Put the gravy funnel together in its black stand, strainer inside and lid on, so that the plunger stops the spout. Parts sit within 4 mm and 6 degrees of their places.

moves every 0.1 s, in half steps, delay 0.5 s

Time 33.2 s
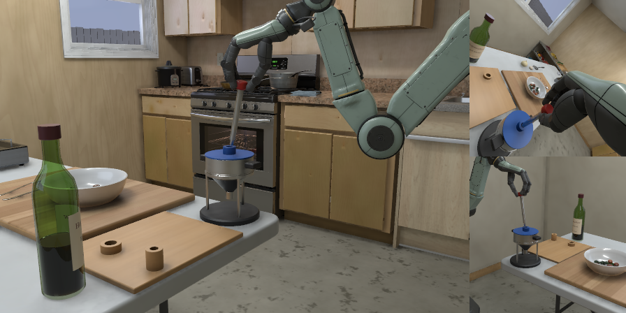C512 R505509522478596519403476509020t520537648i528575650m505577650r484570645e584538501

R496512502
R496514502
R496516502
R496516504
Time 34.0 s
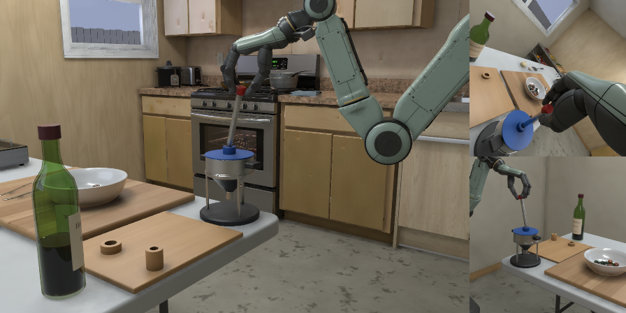C512 R504513523475595520404473508020t520537648i528575650m504577650r484570645e588541501

hold
R500498500
hold
hold
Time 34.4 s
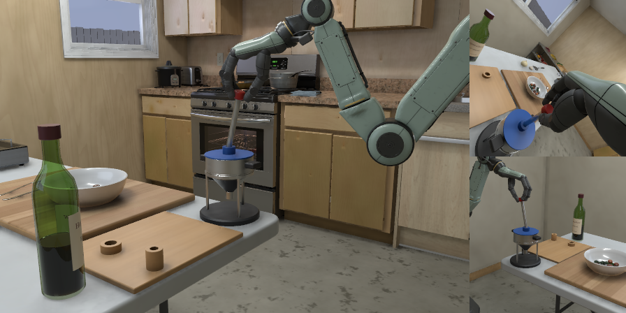C512 R503515524476595519404474508020t520537648i528575650m504577650r484570645e589541501

R500500500
Rt500519494i499488496m501490496
R498500500500500498500
R489500509493500491500
R478502519486500483500
R473508525482500480500
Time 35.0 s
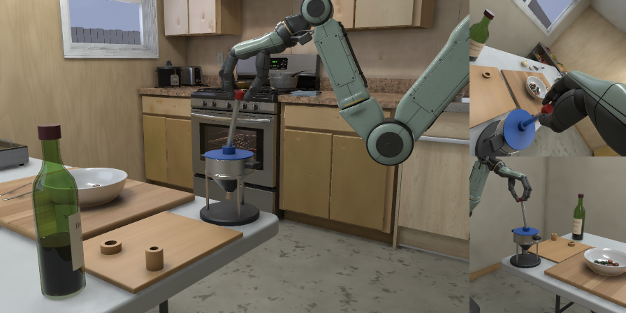C512 R503515524475595519404474508020t520537648i528575650m504577650r484570645e589541501

R473518525481500478500
R480534518486500483500
R487550510491500491500
R494562505
R500566502500500500500
